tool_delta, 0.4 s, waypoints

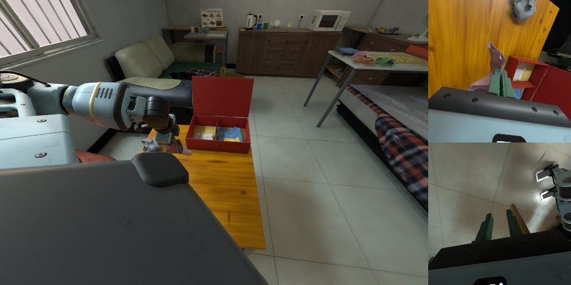R 388 548 -106, -3 100 6, -91 0 -41, 30. L -182 430 445, -5 92 38, 8 -38 92, 3. Base. Head 50 45. Camera 1207, 0 71 71, 100 0 0

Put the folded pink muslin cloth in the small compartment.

R507500601500500500500 L500501499500500500497 B500500500
